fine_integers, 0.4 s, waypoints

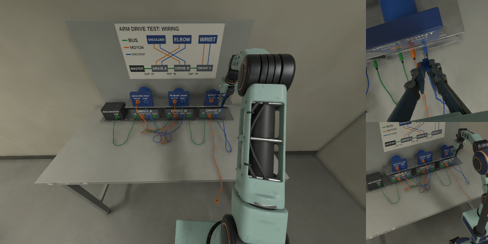R 706 -80 193, 27 1 -96, 6 -100 1, 11. Base. Camera 4 139 664, 74 3 -67, 4 -100 0
70610,-8029,19334,-31107,-957,-4258,1138,0,0,0

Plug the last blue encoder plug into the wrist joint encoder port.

71514,-8089,19033,-31083,-917,-4472,0,0,22,0
